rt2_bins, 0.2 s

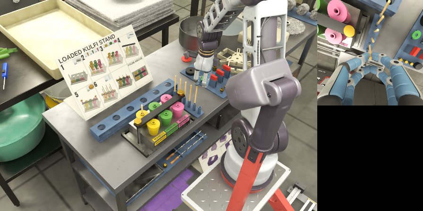R 595 -200 180, 0 0 -100, 39 -92 0, 0, tips 18 -7 146, 18 9 146, -18 5 146, -18 -6 145. Camera 36 609 992, 51 -50 -70, -70 -72 0

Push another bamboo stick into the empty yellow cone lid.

0 128 139 157 128 128 128 254 128 128 128 128 128 128 128 128 128 128 128 128
